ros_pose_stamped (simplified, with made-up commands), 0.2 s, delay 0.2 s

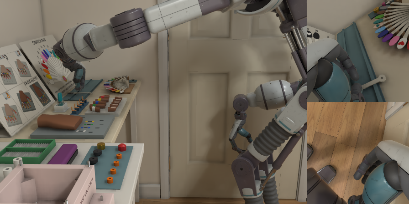R 166 -155 446, -62 -13 -77, 75 17 -63, 37, tips 21 29 153, 30 87 155, 6 87 154. L 818 385 808, 2 -3 -100, -58 82 -4, 0, tips 24 -44 134, 27 -73 136, 9 -54 92. Base. Camera -383 1488 1204, 55 -79 -28, -82 -57 -2
right_pose: {position: {x: 0.1664, y: -0.1552, z: 0.4459}, orientation: {x: -0.589, y: -0.735, z: 0.258, w: 0.215}}
right_gripper: {position: 0.0374}
right_thumb: {thumb_x: 0.0213, thumb_y: 0.0292, thumb_z: 0.1533}
right_index: {index_x: 0.0297, index_y: 0.0869, index_z: 0.1546}
right_middle: {middle_x: 0.0060, middle_y: 0.0870, middle_z: 0.1544}
left_pose: {position: {x: 0.8183, y: 0.3848, z: 0.8078}, orientation: {x: -0.303, y: 0.953, z: -0.017, w: 0.005}}
left_gripper: {position: 0.0000}
left_thumb: {thumb_x: 0.0244, thumb_y: -0.0437, thumb_z: 0.1335}
left_index: {index_x: 0.0268, index_y: -0.0734, index_z: 0.1359}
left_middle: {middle_x: 0.0089, middle_y: -0.0543, middle_z: 0.0922}
base: {forward: 0.0000, left: 0.0000, turn_left: 0.000}

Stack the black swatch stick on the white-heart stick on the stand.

right_pose: {position: {x: 0.1663, y: -0.1553, z: 0.4458}, orientation: {x: -0.589, y: -0.735, z: 0.258, w: 0.215}}
right_gripper: {position: 0.0369}
right_thumb: {thumb_x: 0.0215, thumb_y: 0.0292, thumb_z: 0.1533}
right_index: {index_x: 0.0296, index_y: 0.0869, index_z: 0.1540}
right_middle: {middle_x: 0.0060, middle_y: 0.0871, middle_z: 0.1544}
left_pose: {position: {x: 0.8172, y: 0.3853, z: 0.7993}, orientation: {x: -0.299, y: 0.954, z: -0.013, w: 0.009}}
left_thumb: {thumb_x: 0.0241, thumb_y: -0.0433, thumb_z: 0.1336}
left_index: {index_x: 0.0268, index_y: -0.0735, index_z: 0.1358}
